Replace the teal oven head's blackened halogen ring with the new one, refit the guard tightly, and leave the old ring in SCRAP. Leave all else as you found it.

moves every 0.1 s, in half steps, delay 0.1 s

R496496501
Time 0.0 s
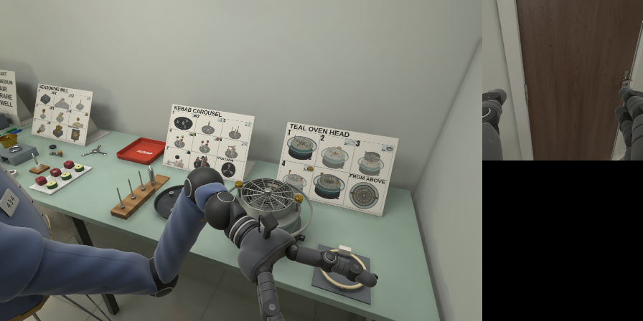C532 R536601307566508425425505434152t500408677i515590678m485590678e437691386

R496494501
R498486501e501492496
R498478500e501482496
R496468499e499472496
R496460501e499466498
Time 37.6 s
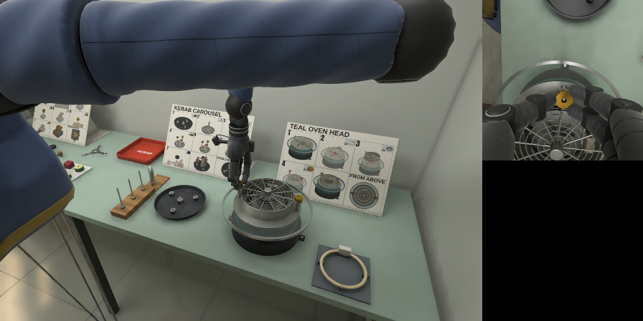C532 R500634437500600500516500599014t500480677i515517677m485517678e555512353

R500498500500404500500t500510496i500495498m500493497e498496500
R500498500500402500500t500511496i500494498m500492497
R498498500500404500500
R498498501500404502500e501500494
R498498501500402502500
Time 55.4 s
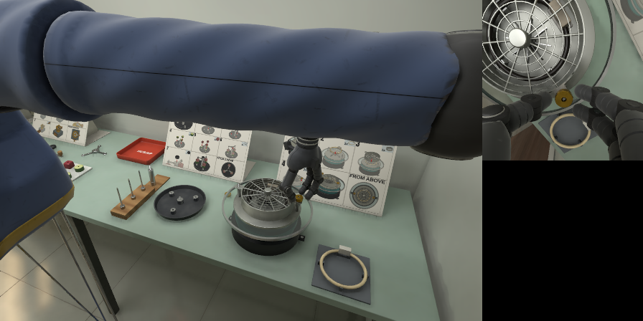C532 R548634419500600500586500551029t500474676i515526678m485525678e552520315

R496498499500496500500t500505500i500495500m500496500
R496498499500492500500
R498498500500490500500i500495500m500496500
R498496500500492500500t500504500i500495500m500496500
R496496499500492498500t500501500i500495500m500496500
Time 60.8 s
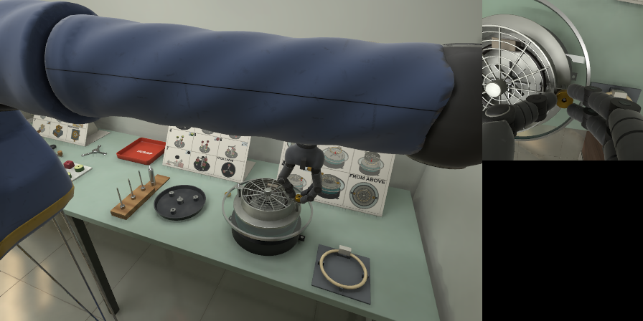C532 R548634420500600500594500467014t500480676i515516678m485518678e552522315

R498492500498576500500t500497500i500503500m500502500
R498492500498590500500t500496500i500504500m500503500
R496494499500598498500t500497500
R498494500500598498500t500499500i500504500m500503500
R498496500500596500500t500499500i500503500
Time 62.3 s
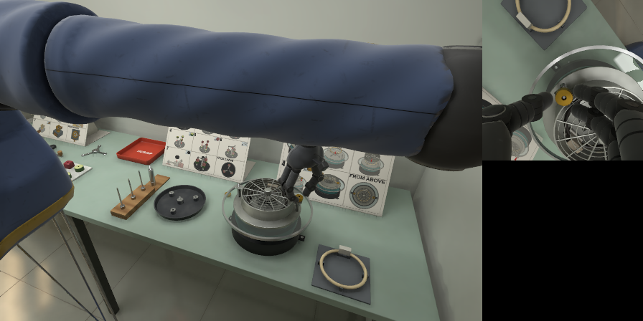C532 R549633420500600500402500478026t500475676i515524678m485524678e552523315

R496498499500596500500
R497498497500598498500
R497496497500598498500
R495496497500596500500
R497496497498596500500e502496500
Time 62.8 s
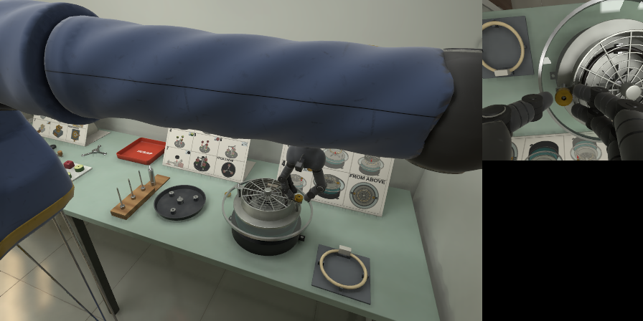C532 R549633420500600500423500563026t500475676i515524678m485524678e552523314

R497496497498598500500
R496496499500598500500
R494498499500598500500
R494498499500596500500
R494498499500596500500
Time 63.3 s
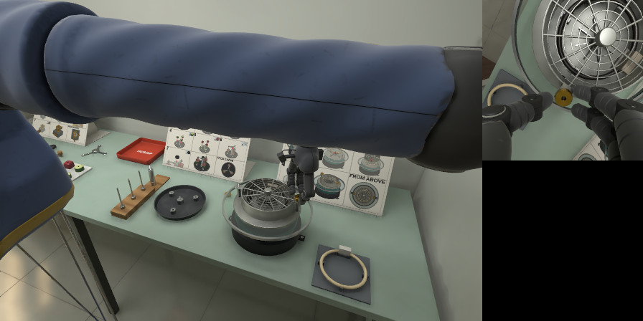C532 R548633419500600500502500600026t500475676i515524678m485524678e552523315

R496500499500598500500
R496500499498598500500
R496500501498594500500
R496498501500580498500
R496498499500560498500
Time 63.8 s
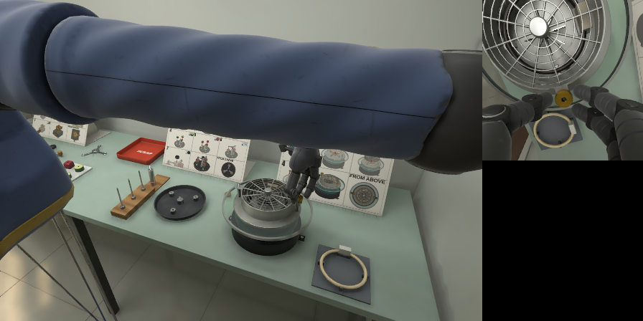C532 R548634419499600500574501568026t500475676i515524678m485524678e552524315

R497498497500534500500
hold
hold
hold
R498494500500496498500t500504500i500496500m500495500
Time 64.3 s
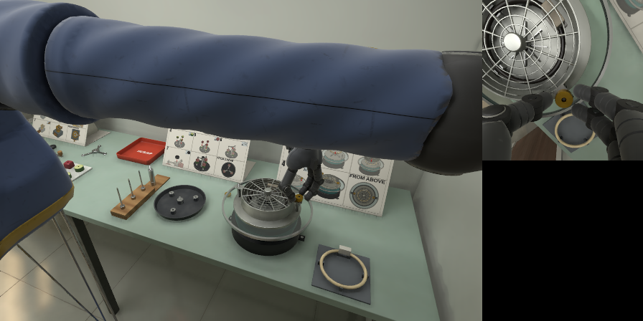C532 R548634419500600500590500544026t500475676i515524678m485524678e552524315

R498494500500492498500
R498496500500490500500t500504500i500496500m500495500
R498496500500490500500t500501500i500496500m500495500e502494500
R498496500500490500500t500499500i500496500m500495500
R498496500500490500500i500496500m500495500
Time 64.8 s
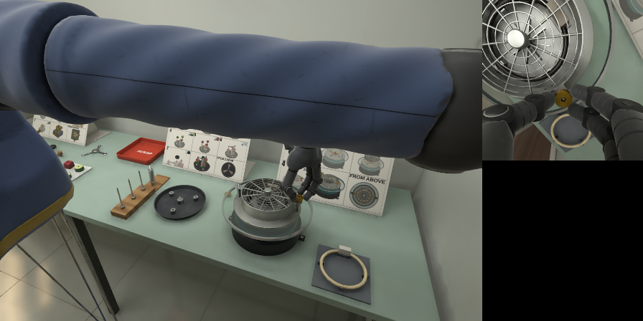C532 R548634420500600500586500551017t500477677i515518678m485517678e552523315

R497498497500488500500i500496500m500499500
R496498499500486500500i500495500
R496498499500474500500t500502500i500499500m500498499
R497498497500456500500t500506498i500497498m500494498
R497498497500432500500t500508498i500496498m500493498
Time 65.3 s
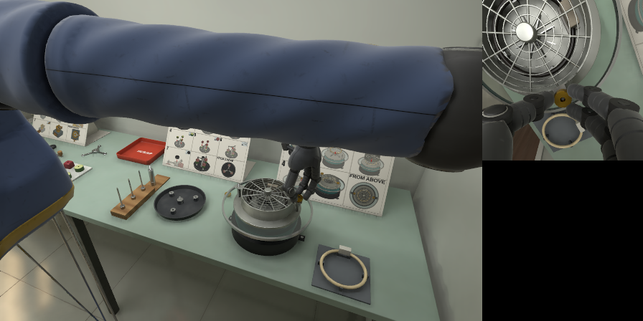C532 R548634420500600500572500569015t500478677i515516678m485515678e552523315

R497498497500414500500t500508497i500494497
R499498498502406500500i500493497m500493497
R498498500502404500500t500508497i500492497m500492497
R498498500500404500500t500508497
R498498500500402500500i500492497
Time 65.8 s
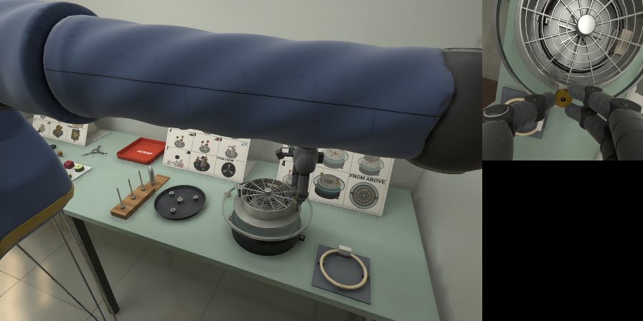C532 R548634419500600500496500600013t500479676i515516678m485514678e552523315

R498498500500402500500
R499498498500402500500
R499498498500404500500e502494500
R498498500500404500500
R500498500500402500500
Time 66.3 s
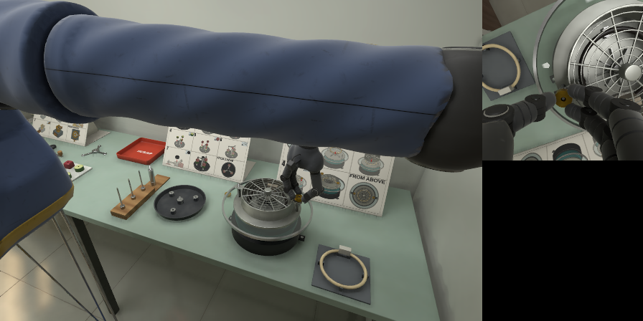C532 R549634420500600500419500558013t500479676i515516678m485514678e552523315

R500498500502404500500
R500498500502404500500
R500498500500402500500
R498498500500402500500
R498498501500402500500
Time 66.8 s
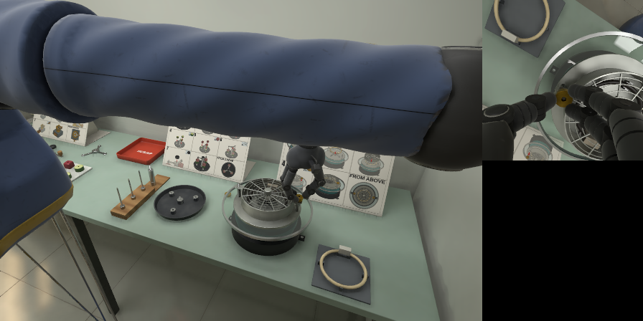C532 R549634420500600500404500473013t500480676i515517678m485515678e552523315

R498498501502404499500
R498498501502402499500
R498498500500402500500
R498498501500404500500e501496502
R498498501500404500500
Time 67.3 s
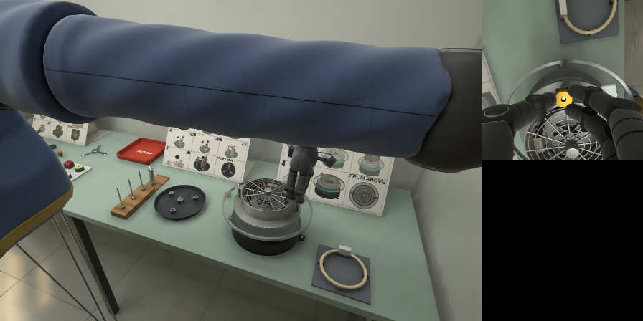C532 R548634420500600500462500408013t500480676i515517678m485515678e552523316

R498498501502404500500
R498498500502402500500
R498498500502402500500i500490497
R498498501500402498500
R498498501500402498500
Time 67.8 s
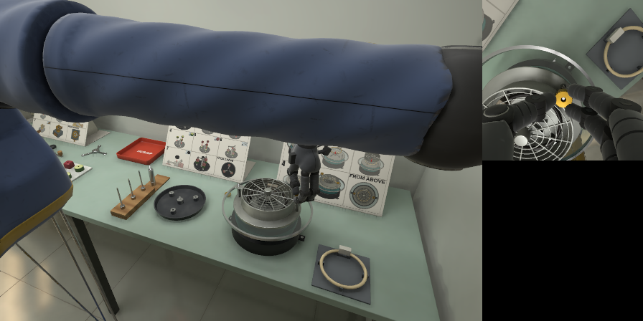C532 R548634420500600500549500413013t500480676i515516678m485515678e552523316

R498498501502404500500
R496498501502406500500
R496498501500418500500
R496498501500438500500
R496498501500466500500
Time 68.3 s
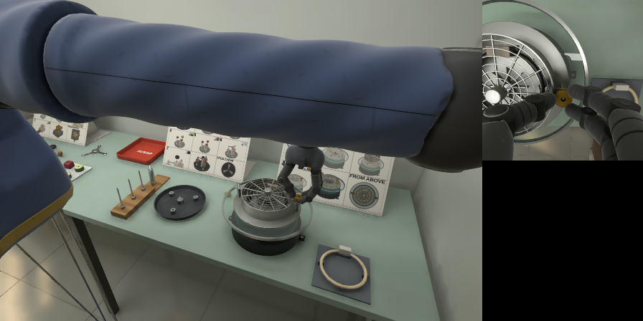C532 R548634420500600500594500467013t500479676i515516678m485514678e552523315

hold
hold
R496496499500500500500
hold
hold
hold
R496496499
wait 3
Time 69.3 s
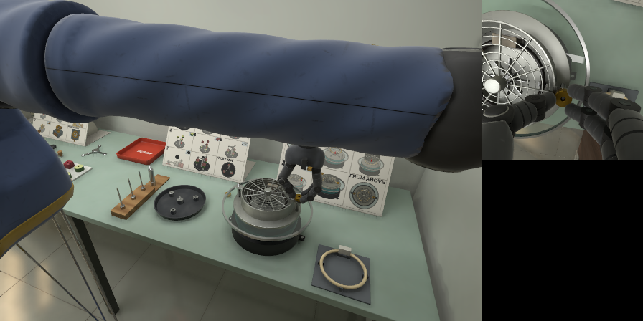C532 R548634420500600499597500476013t500479676i515516678m485514678e552523315

Rm500493498
R496498499502508500500t500503499i500496498m500497499
R496498501502518500500t500499500i500501500m500501500
R498496501500538500500t500498500i500502500m500501500
R497494503500558500500t500497500i500503500m500502500
R498492501500578500500t500496500i500504500m500503499
R498492500500590500500t500498500
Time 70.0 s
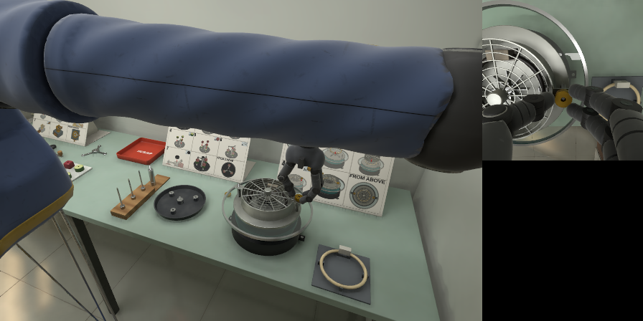C532 R548633420500600500584500445019t500476676i515518678m485518679e552523315

R498494500500596500500t500501500m500501499
R498496500500598500500
R498496500498598500500t500501500i500503500m500504500
R498496500498598500500t500499500
R498496500500596500500m500504500
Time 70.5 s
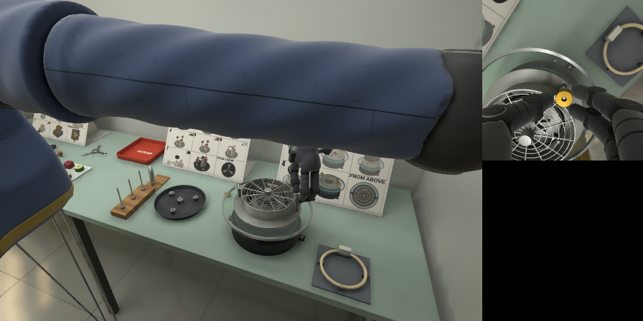C532 R548633420499600500509500400022t500476676i515522678m485521678e552524315

R499498498500596498500t500498501
R499498498498598500500
R499496498500598500500
R498496500500598500500
R497496497498596500500e502494500
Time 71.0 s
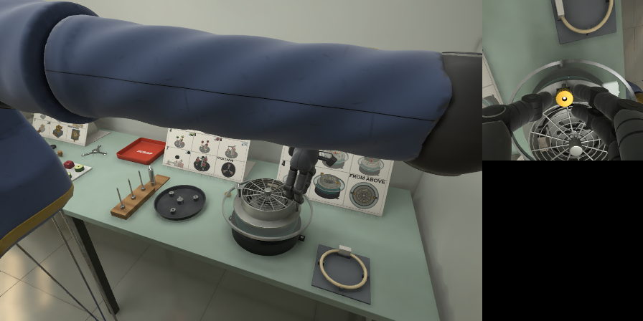C532 R549633420500600501427500431027t500474677i515524678m485524678e552524314

R499496498498596500500
R498496500500598500500
R497498495500596500500
R497496495500596500500
R497496497500598500500
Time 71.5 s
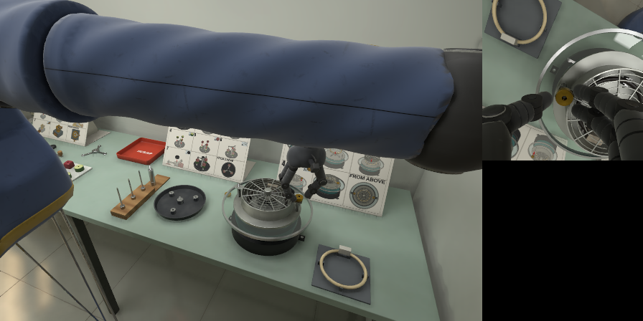C532 R549633420500600501401500514027t500474677i515524678m485524678e552523314

R497496497498598500500
R497496497498598500500
R496496499500598500500
R494498499500598500500
R495498497500596500500
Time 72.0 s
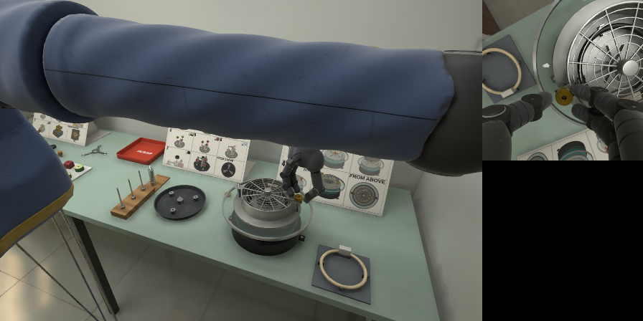C532 R549633420500600501450499587027t500474677i515524678m485524678e552524314

R496498499500596500500
R496496499500596500500
R494498499500598500500
R494500499500598500500e502496500
R496500499500598500500
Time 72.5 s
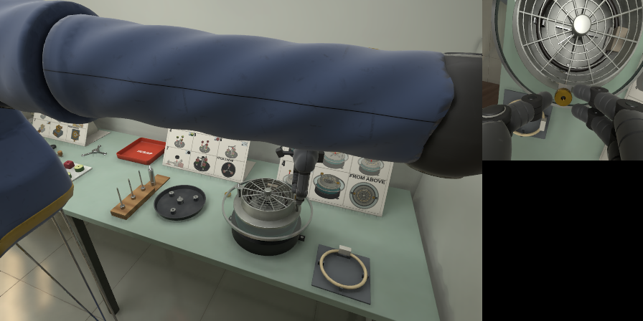C532 R548633419500600501537499593027t500474677i515524678m485524678e552524314

R498498501500594500500
R496500499498580500500
R496498499500562500500
R496498499500534500500
R496496499500512500500
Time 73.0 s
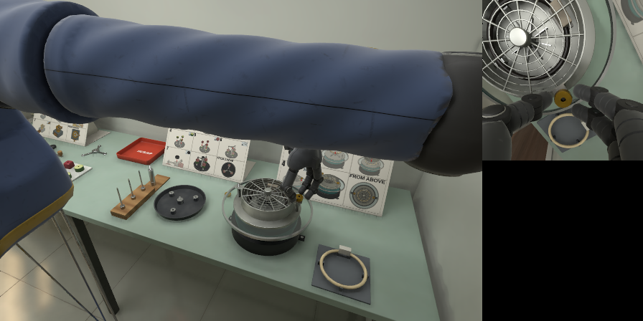C532 R548634419500600501589500546027t500474677i515524678m485524678e552524314

hold
hold
R497498497500494500500t500505500i500496500m500497501
R497498497500492500500i500495500m500496501
R497498497500490500500t500506500i500495500m500496500
